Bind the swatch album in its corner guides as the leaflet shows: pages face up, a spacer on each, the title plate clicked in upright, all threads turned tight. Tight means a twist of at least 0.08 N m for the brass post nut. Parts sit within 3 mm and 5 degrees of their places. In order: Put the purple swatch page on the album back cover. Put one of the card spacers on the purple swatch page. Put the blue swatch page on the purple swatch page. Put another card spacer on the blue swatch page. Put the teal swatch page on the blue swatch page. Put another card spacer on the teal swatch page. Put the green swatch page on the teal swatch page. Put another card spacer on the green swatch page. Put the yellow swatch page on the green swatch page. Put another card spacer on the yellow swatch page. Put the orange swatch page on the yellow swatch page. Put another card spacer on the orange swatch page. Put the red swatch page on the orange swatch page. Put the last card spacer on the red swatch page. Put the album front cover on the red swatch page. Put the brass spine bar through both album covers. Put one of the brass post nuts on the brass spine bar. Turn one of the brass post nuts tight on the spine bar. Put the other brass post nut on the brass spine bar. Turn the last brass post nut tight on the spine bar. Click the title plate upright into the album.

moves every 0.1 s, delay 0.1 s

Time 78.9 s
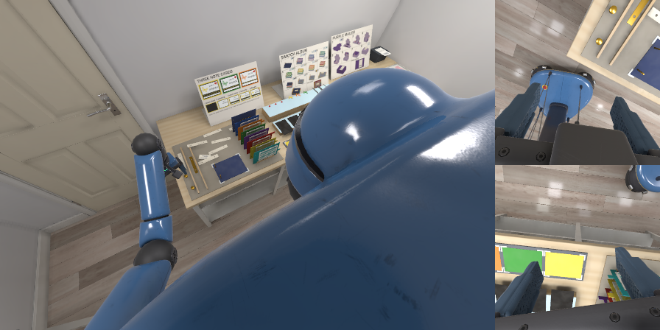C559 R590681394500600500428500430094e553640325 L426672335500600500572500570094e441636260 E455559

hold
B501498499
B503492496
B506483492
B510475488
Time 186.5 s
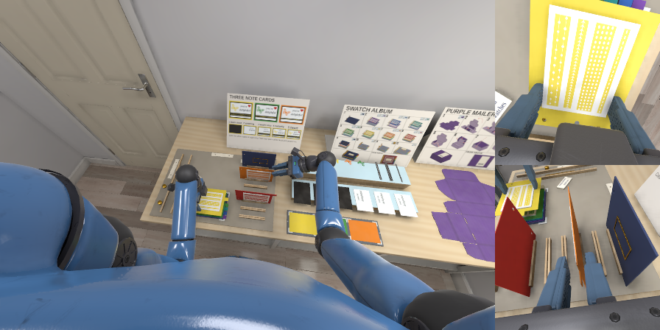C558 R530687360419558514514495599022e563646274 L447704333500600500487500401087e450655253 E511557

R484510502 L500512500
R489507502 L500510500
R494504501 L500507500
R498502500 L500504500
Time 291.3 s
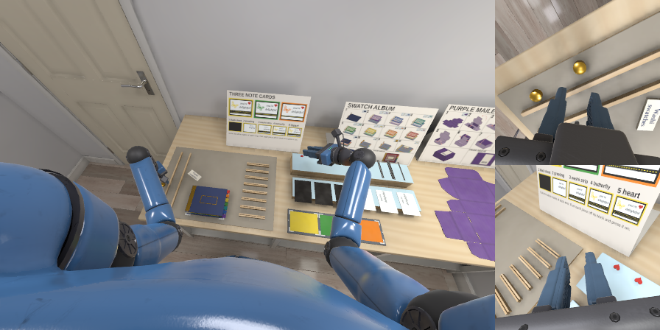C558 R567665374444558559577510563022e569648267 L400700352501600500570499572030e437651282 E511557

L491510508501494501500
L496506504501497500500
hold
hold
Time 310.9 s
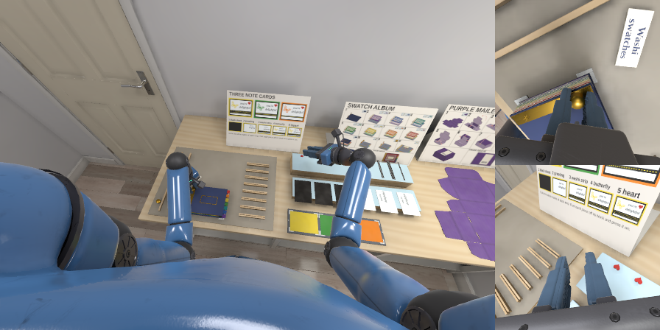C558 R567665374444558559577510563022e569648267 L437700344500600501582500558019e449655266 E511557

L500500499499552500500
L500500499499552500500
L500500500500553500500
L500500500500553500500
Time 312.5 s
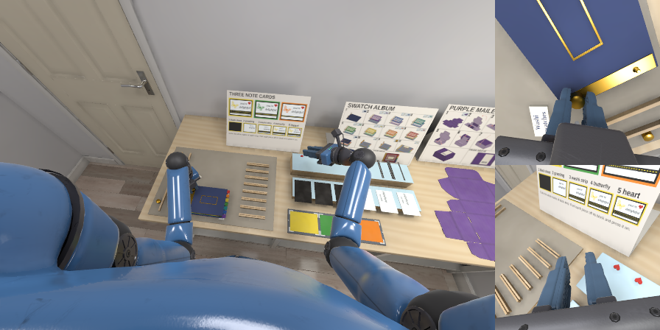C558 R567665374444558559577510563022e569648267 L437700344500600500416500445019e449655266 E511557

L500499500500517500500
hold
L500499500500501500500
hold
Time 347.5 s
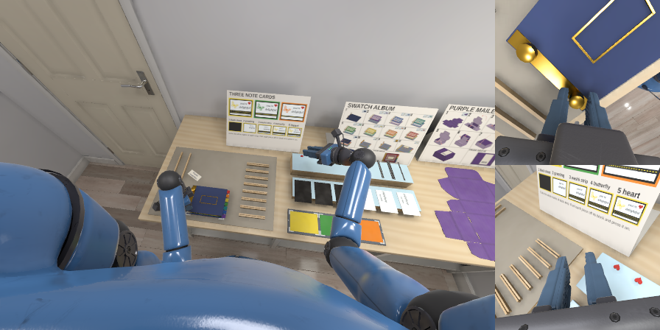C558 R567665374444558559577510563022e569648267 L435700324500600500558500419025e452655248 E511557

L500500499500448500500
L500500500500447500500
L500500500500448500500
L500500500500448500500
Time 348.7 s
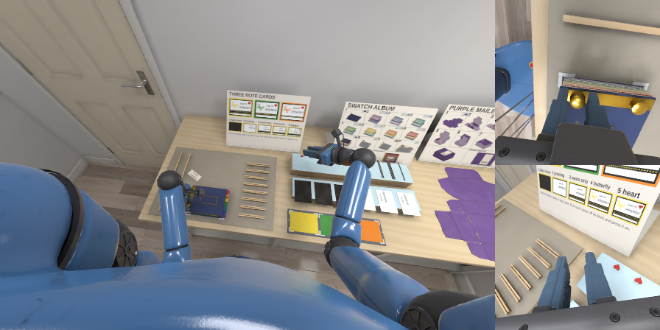C558 R567665374444558559577510563022e569648267 L435700324500600500499500600025e452655248 E511557

L500499499500448500500
L500500500500448500500
L500500500500447500500
L500500500500447500500
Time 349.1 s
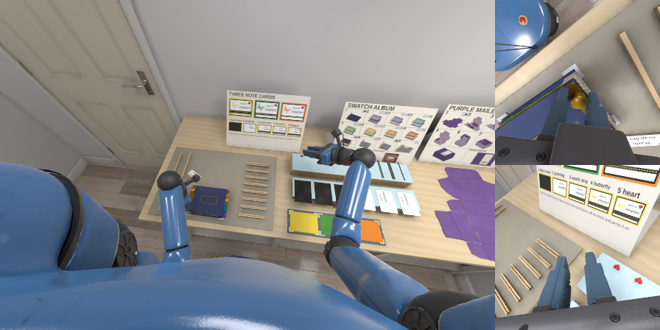C558 R567665374444558559577510563022e569648267 L435700324500600500434500575025e452655248 E511557

L500500500500450500500
L500500500501458500500
L500499500501471500490
L500499500500495500500
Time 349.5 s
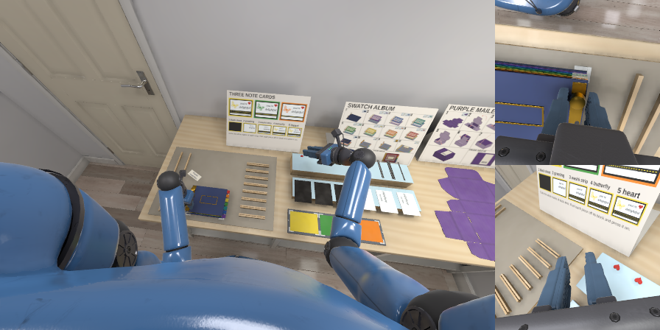C558 R567665374444558559577510563022e569648267 L435700324500600501401500516025e452655247 E511557

L500500500500519500500
L500500500500538500500
L501500500500549500500
L501500499500552500495
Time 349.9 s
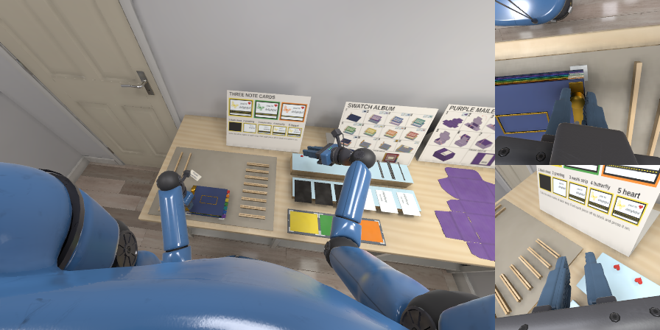C558 R567665374444558559577510563022e569648267 L435700325500600501413500550019e452655247 E511557

L501500499500552500500
L501500500500552500500
L501500500500553500500
L501500500500553500500
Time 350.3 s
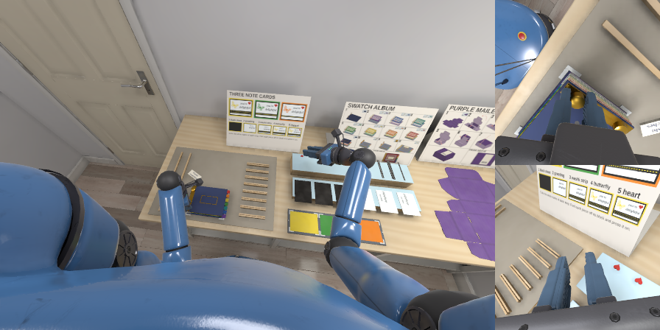C558 R567665374444558559577510563022e569648267 L435700324500600500476500597019e452655247 E511557

L501500499500552500500
L501500499500552500500
L501500499499553500500
L501500500499553500500
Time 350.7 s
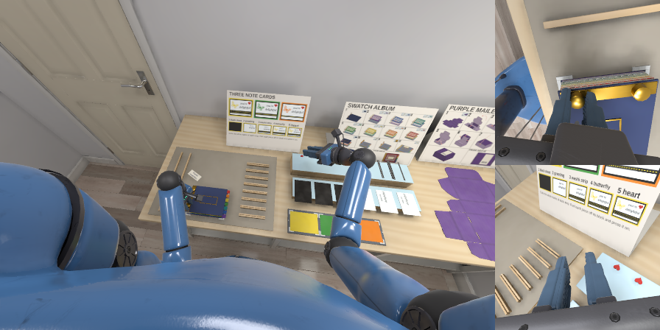C558 R567665374444558559577510563022e569648267 L435700324500600500554500584019e452655247 E511557

L500500500500553500500
L500500500500553500500
L500500500500552500500
L500500500500552500500
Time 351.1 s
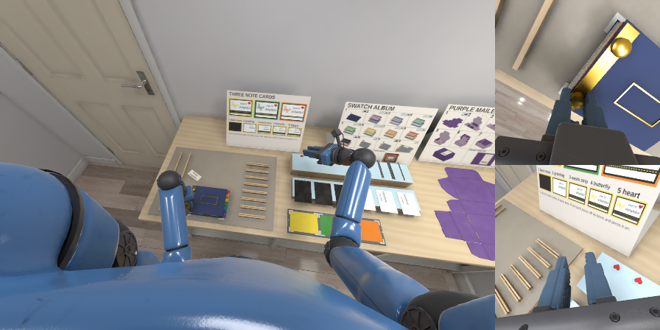C558 R567665374444558559577510563022e569648267 L434700324500600500598500519019e452655248 E511557

L500500500500552500500
L500500500500553500500
L500500500500553500500
L500500500500552500500
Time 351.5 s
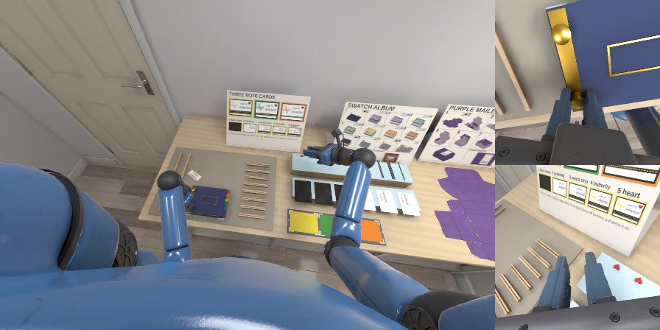C558 R567665374444558559577510563022e569648267 L435700324500600500581500442019e452655248 E511557

L500500500500552500500
L500500500500553500500
L500500500500553500500
L500500500500552500500
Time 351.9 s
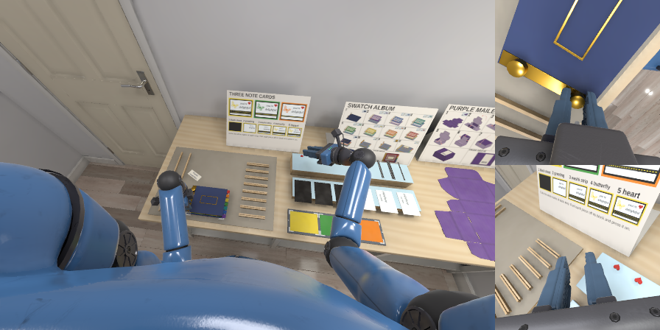C558 R567665374444558559577510563022e569648267 L435700324500600500514500401019e452655248 E511557

L500500500500552500500
L500500500500553500500
L500500500500551500510
L500500500500542500506
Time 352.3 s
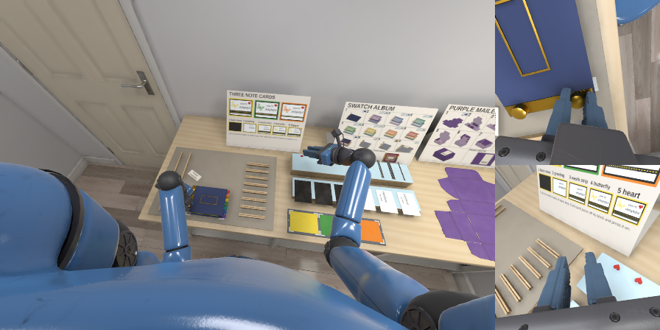C558 R567665374444558559577510563022e569648267 L435700324500600500438500422019e452655248 E511557

L500500500500531500500
L500500500500517500500
L500499500500506500500
hold
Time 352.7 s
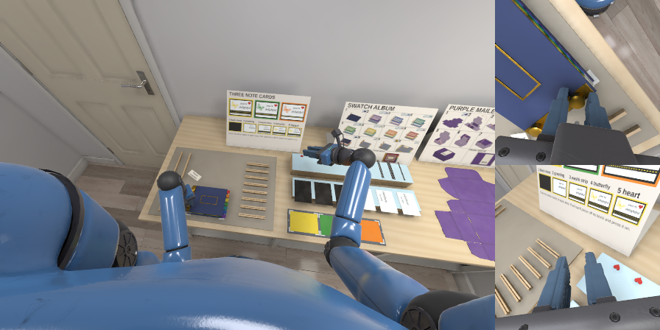C558 R567665374444558559577510563022e569648267 L435700324500600500413500451025e452655247 E511557

L500500500
hold
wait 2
L500500500500487500500
L500499500500473500500
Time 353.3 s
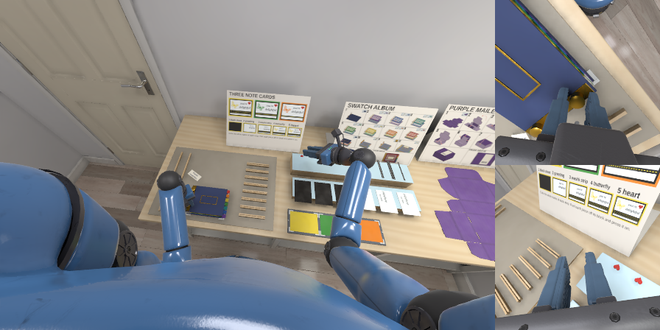C558 R567665374444558559577510563022e569648267 L435700324500600500413500451025e452655247 E511557

L500499500500462500500
L500500500500453500500
L500500500500448500500
L500500500500447500500
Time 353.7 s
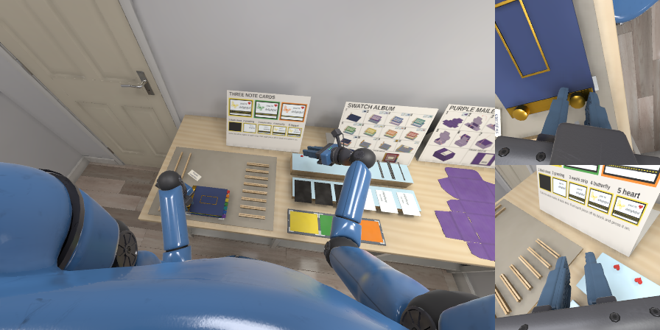C558 R567665374444558559577510563022e569648267 L435700324500600500461500408025e452655248 E511557

L500500499500447500500
L500500499500448500500
L500499500500448500500
L500499500500447500500
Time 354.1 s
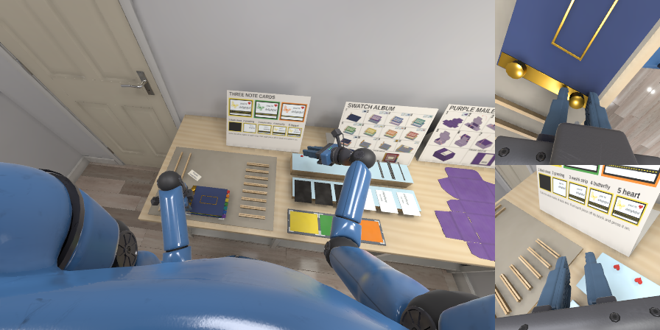C558 R567665374444558559577510563022e569648267 L435700324500600500531500405025e452655247 E511557

L500500500500447500500
L500500500500448500500
L500500500500448500500
L500500500500448500500
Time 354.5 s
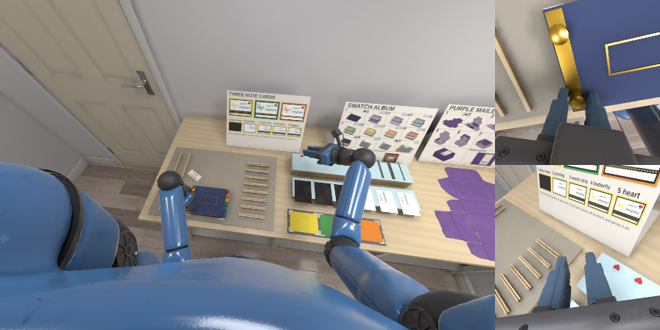C558 R567665374444558559577510563022e569648267 L435700324500600500594500466025e452655247 E511557

L500500500500447500500
L500499500500447500500
L500499500500448499500
L500500500500448499500
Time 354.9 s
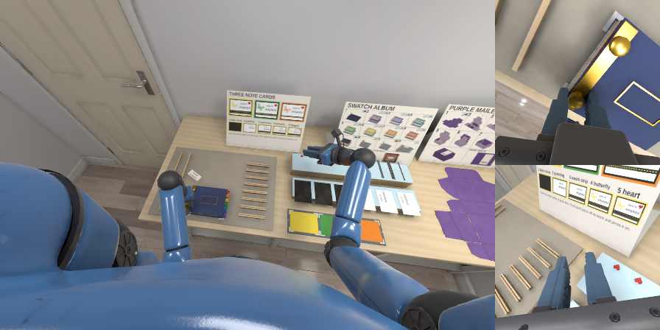C558 R567665374444558559577510563022e569648267 L435700324500600500589500545025e452655248 E511557

L500500500500447500500
L500500500500447500500
L500500499500448500500
L500500499500448500500
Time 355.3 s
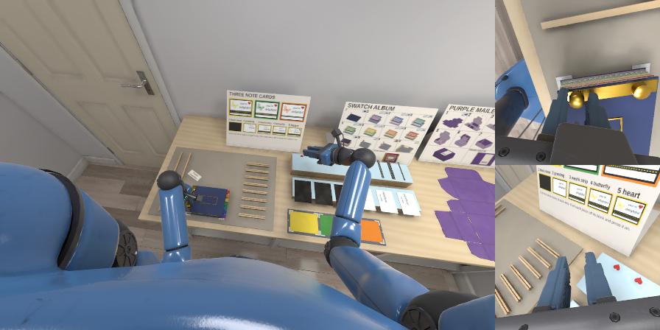C558 R567665374444558559577510563022e569648267 L435700324500600500538500592025e452655248 E511557

L500499500500448500500
L500499500500448500500
L500500500500447500500
L500500500500447500500
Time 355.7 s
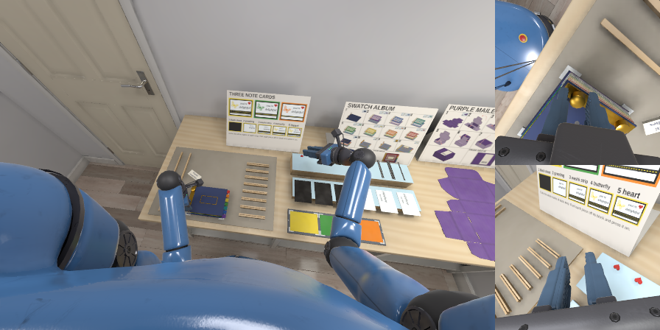C558 R567665374444558559577510563022e569648267 L435700324500600500460500592025e452655248 E511557

L500500500500448500500
L500500500500450500500
L500500500500458500500
L500500500500470500490
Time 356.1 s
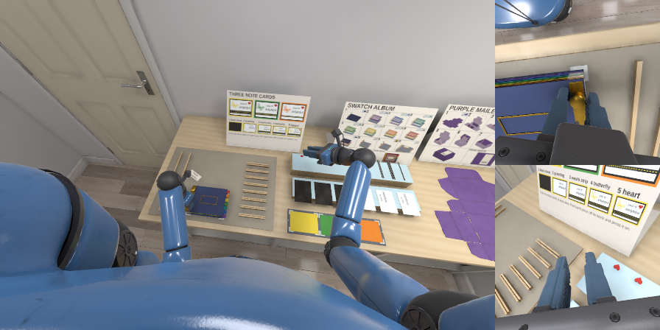C558 R567665374444558559577510563022e569648267 L435700324500600500406500535025e452655248 E511557

L500500500500495500500
L500500500500520500500
L500499500500538500500
L500499500500548500500
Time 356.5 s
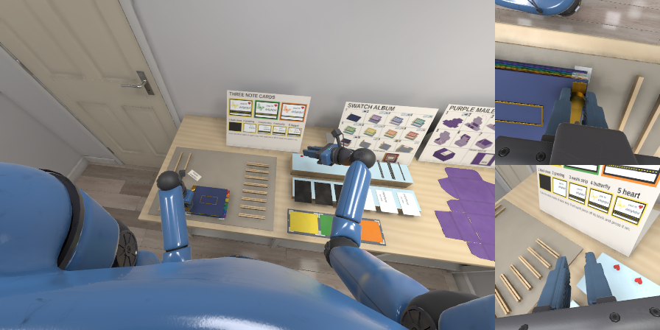C558 R567665374444558559577510563022e569648267 L435700324500600500403500525020e452655248 E511557

L500499500500552500495
L500499500500553500500
L500499500501552500500
L500499500501552500500
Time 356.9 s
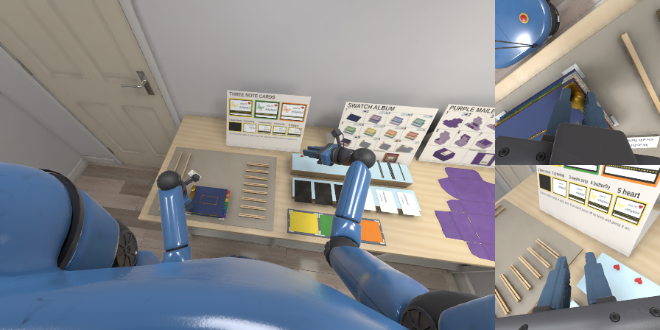C558 R567665374444558559577510563022e569648267 L435700324500600500448500586019e452655248 E511557

L500499500500553500500
L500499500500553500500
L500499500500552500500
L500499499500552500500
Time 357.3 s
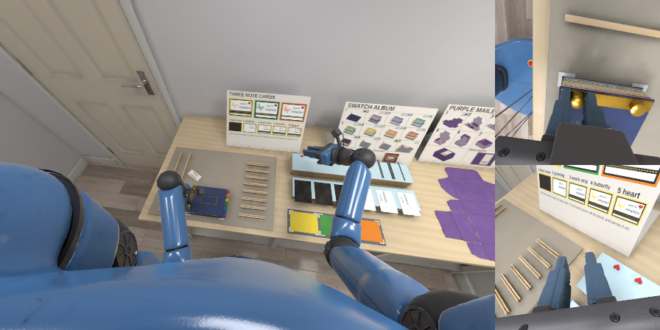C558 R567665374444558559577510563022e569648267 L435700324500600500526500596019e452655248 E511557

L500499499500553500500
L500499500500553500500
L500499500500552500500
L500499500500552500500
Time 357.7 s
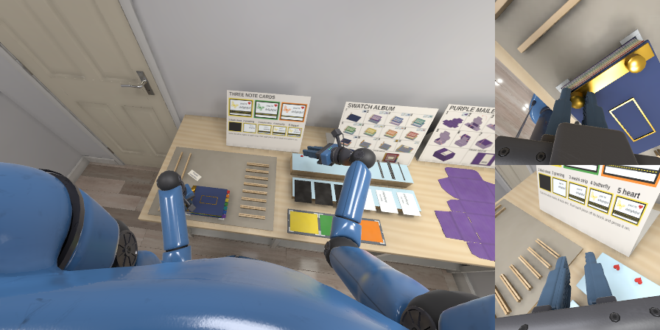C558 R567665374444558559577510563022e569648267 L435700324500600500588500548019e452655248 E511557

L500499500500553500500
L500499500500553500500
L500499500500552500500
L500499500500553500500
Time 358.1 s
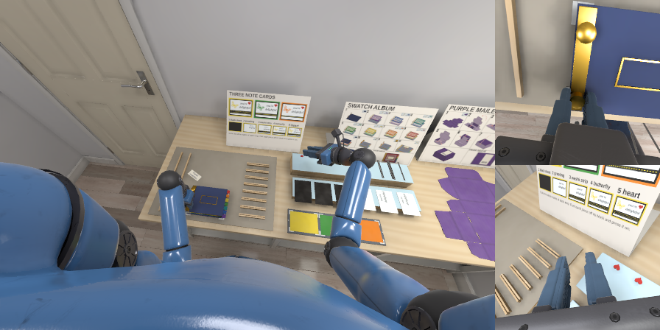C558 R567665374444558559577510563022e569648267 L435700324500600499595500469019e452655248 E511557

L500499500500553500500
L501499500500552500500
L501499499500552500500
L500499499500553500500
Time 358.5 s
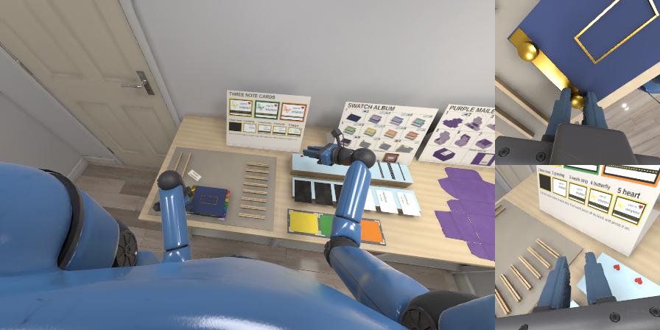C558 R567665374444558559577510563022e569648267 L435700324499600500534500406019e452655248 E511557

L500499500500553500500
L500499500500552500500
L500499500500552500500
L500499500500551500510
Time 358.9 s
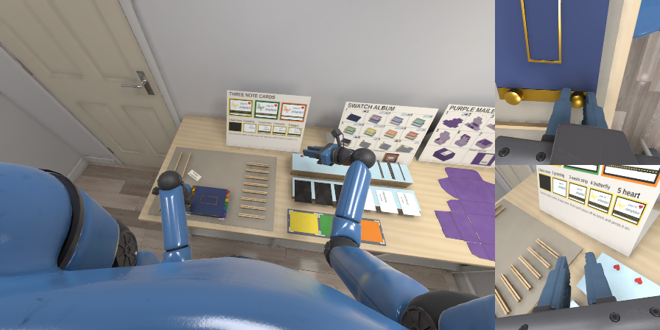C558 R567665374444558559577510563022e569648267 L434700324499600500464500407019e452655247 E511557

L500499500500543500506
L500499500500532500500
L501499499500517500500
hold
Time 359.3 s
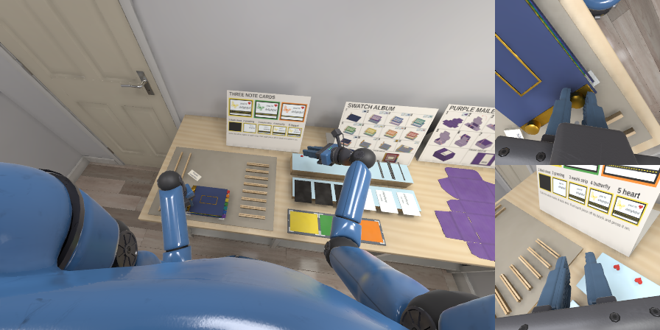C558 R567665374444558559577510563022e569648267 L435700324500600500415500447023e452655247 E511557

hold
L499500500
hold
hold
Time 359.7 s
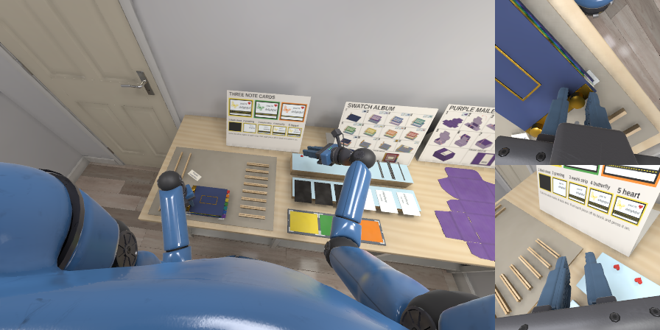C558 R567665374444558559577510563022e569648267 L435700324499600500413500451025e452655247 E511557

hold
L500500500500488500500
L500500500500474500500
L500499500500461500500
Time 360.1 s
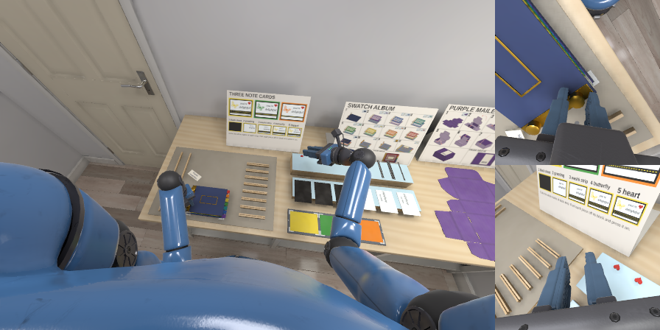C558 R567665374444558559577510563022e569648267 L434700324500600500424500435025e452655248 E511557

L500499500500452500500
L500500500500449500500
L500500500500448500500
L500500500500447500500
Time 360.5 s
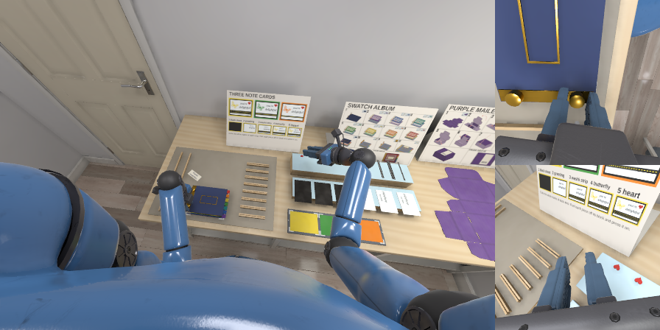C558 R567665374444558559577510563022e569648267 L435700324500600500480500402025e452655248 E511557

L500500500500447500500
L500499500500448500500
L500499500500448500500
L500500499500448500500
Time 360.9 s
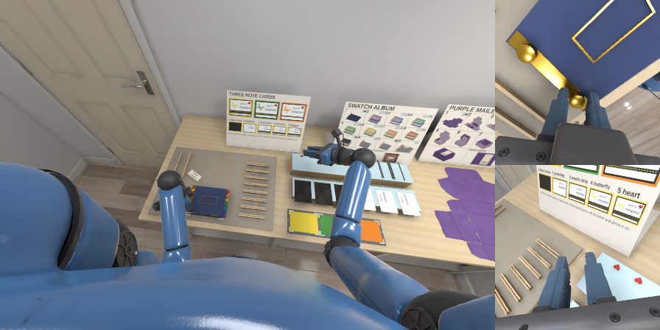C558 R567665374444558559577510563022e569648267 L435700324500600500558500418025e452655248 E511557

L500500499500448500500
L500500500500447500500
L500500500500447500500
L500500500500448500500
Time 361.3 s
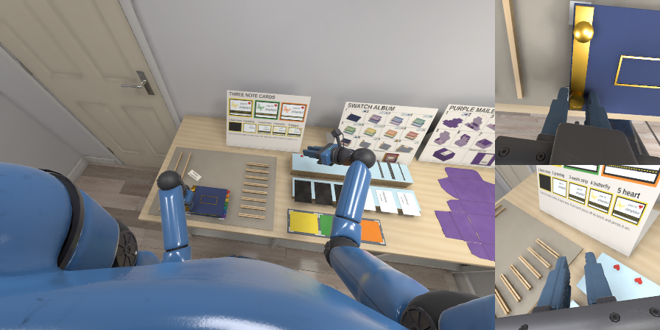C558 R567665374444558559577510563022e569648267 L435700324500600500599500486025e452655248 E511557

L500499500500448500500
L500499500500448500500
L500500500500447500500
L500500500500447500500
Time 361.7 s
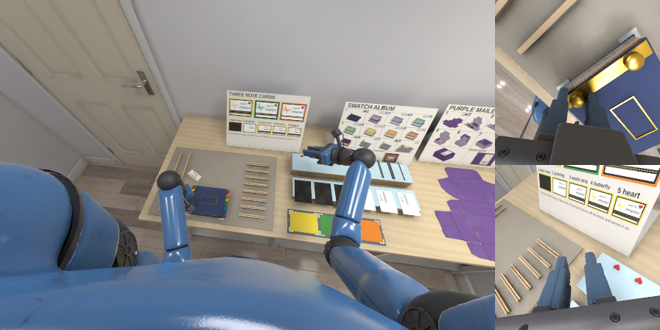C558 R567665374444558559577510563022e569648267 L435700324500600500579500562025e452655248 E511557

L500500500500448500500
L500500500500448500500
L500500500500448500500
L500499500500447500500
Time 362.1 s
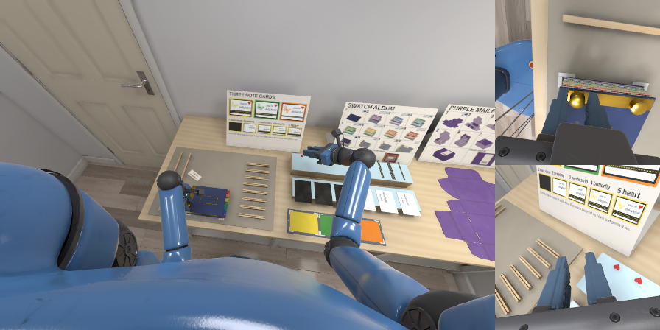C558 R567665374444558559577510563022e569648267 L435700324500600500499500600025e452655248 E511557

L500499500500447500500
L500500500500448500500
L500500500500448500500
L500500499500447500500
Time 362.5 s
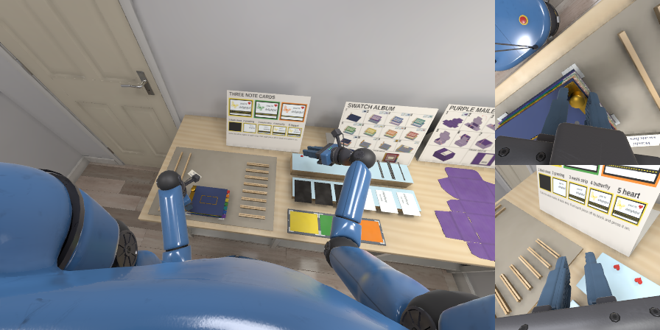C558 R567665374444558559577510563022e569648267 L434700324501600500434500575025e452655248 E511557

L500500499500449500500
L500500500500458501500
L500499500500471501475
L500499500500496500500
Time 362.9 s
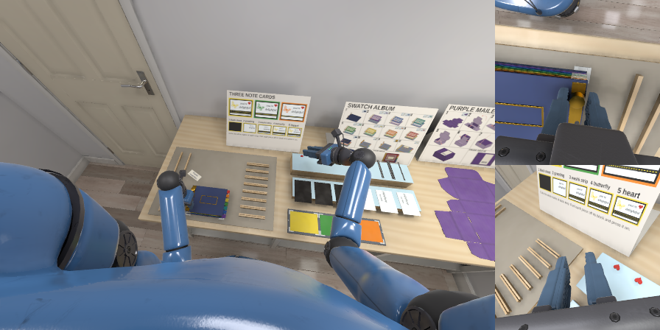C558 R567665374444558559577510563022e569648267 L435700324500600500401500516025e452655248 E511557

L500500500500520500500
L500500500500538500500
L500500500500548500500
L501500500500552499500
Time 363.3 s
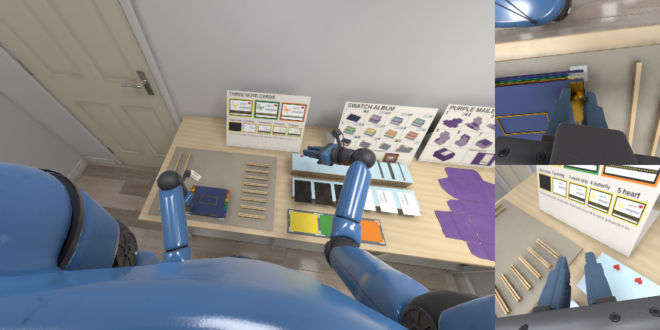C558 R567665374444558559577510563022e569648267 L435700324500600500414500550019e452655247 E511557

L501500500500553499500
L500500500500553500500
L500500500500553500500
L500500500500553500500
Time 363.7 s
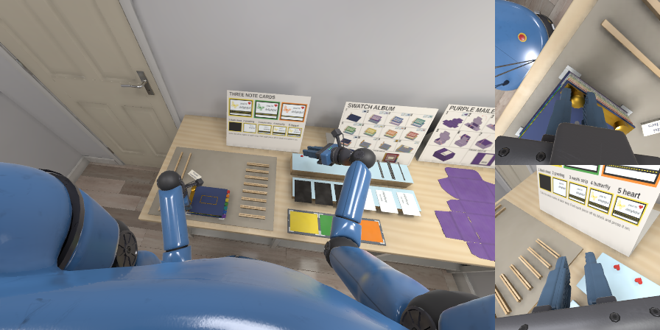C558 R567665374444558559577510563022e569648267 L435700324500600500487500599019e452655248 E511557

L501500499500553500500
L501500499500553500500
L500500500500553500500
L500500500500553500500
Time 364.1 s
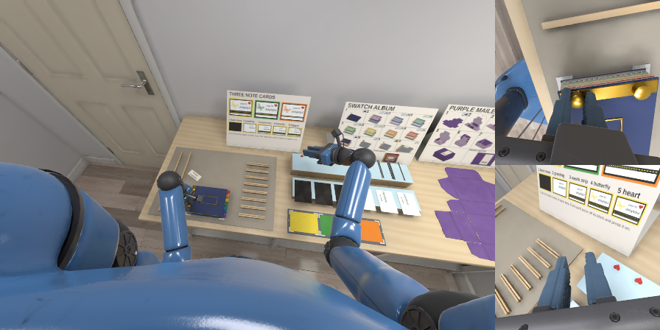C558 R567665374444558559577510563022e569648267 L435700324500600500564500577019e452655247 E511557

L500500500500553500500
L500499500499553500500
L500499500500553500500
L500500500500554500500
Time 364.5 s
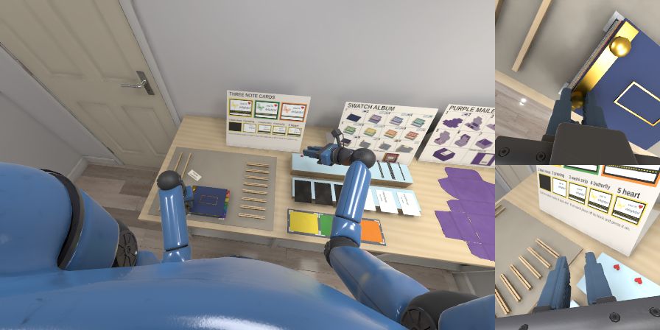C558 R567665374444558559577510563022e569648267 L435700324500600499599500516019e452655248 E511557

L500499500500553500500
L500499500500553500500
L500499500500553500500
L500499500500553500500
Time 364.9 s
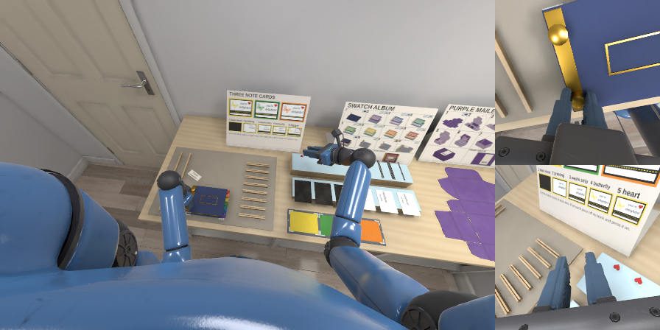C558 R567665374444558559577510563022e569648267 L435700324500600500579500439019e452655248 E511557

L500499500500553500500
L500499499500553500500
L500499499500553500500
L500499500500553500500
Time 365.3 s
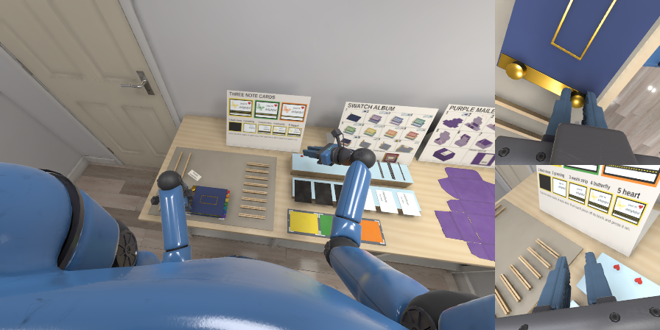C558 R567665374444558559577510563022e569648267 L435700324500600500510500400019e452655248 E511557

L500499500500552500500
L500500500500544500500
L500500499500533500500
L500500499500518500500
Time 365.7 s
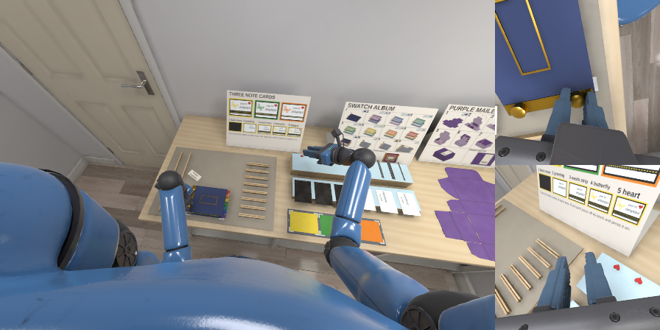C558 R567665374444558559577510563022e569648267 L434700324500600500443500418020e452655248 E511557

hold
L500500500500501500500
hold
L500500500500502500500
L500500500500510500500
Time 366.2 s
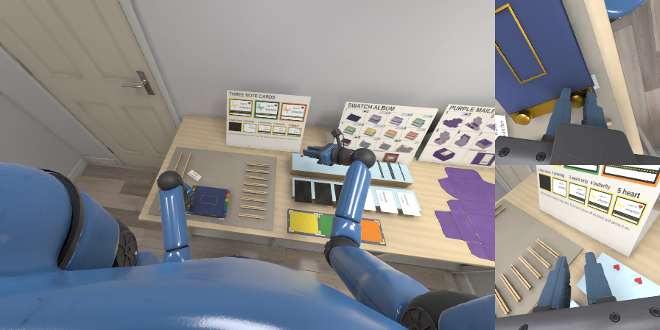C558 R567665374444558559577510563022e569648267 L435700324500600500435500424019e452655248 E511557

L500500500500519500500
L500500500500522500500
L500500500500521500500
L500500500500514500500
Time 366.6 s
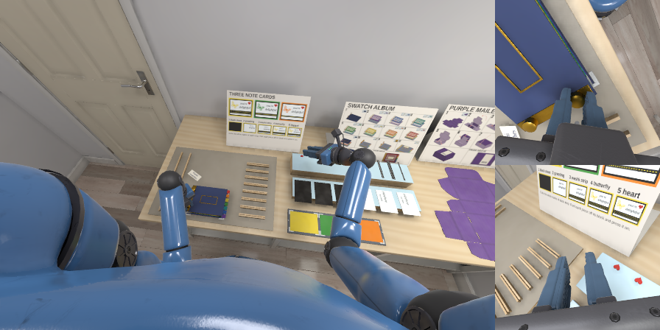C558 R567665374444558559577510563022e569648267 L435700324500600500419500441019e452655248 E511557

hold
hold
L500499500500501500510
hold
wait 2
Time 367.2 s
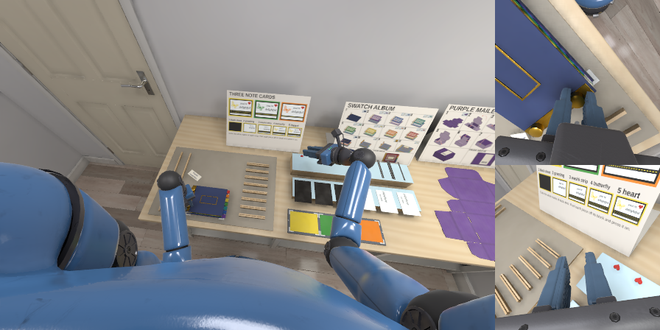C558 R567665374444558559577510563022e569648267 L435700324500600500413500451019e452655247 E511557

hold
hold
hold
L500496501500499500500
L500492505500498500513
